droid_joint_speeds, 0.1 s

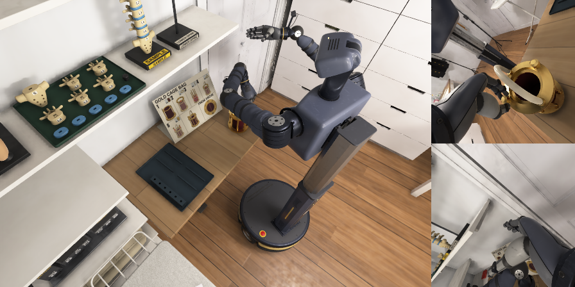R joints 48 43 -25 102 -89 43 -111, 601 -123 1340, 1 100 -4, 100 -1 -9, 96, tips 15 -12 123, 21 106 124, 4 106 125, -13 107 122, -28 104 102. L joints 74 0 -90 51 108 -104 -144, 482 -20 983, -4 -18 -98, 97 -24 0, 14, tips 14 -33 124, 24 -62 125, 5 -61 125, -10 -42 56, -22 -41 51. Torso joints 827. Base. Camera -257 742 2058, 47 -33 -82, -57 -82 0

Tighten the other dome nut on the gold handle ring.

[0.01, -0.01, -0.01, 0.01, -0.02, 0.00, 0.03, 0.00, 0.000, 0.000, 0.000, 0.000, 0.000, 0.000, 0.000, 0.000, 0.000, 0.000, 0.000, 0.000, 0.000, 0.000, 0.000, -0.04, 0.40, 0.08, 0.47, 0.29, 0.58, 1.05, 0.84, 0.000, 0.031, 0.005, 0.000, -0.022, -0.003, 0.000, -0.022, 0.004, 0.000, 0.000, 0.000, 0.000, 0.000, 0.000, -0.001, 0.000, 0.000, 0.00]
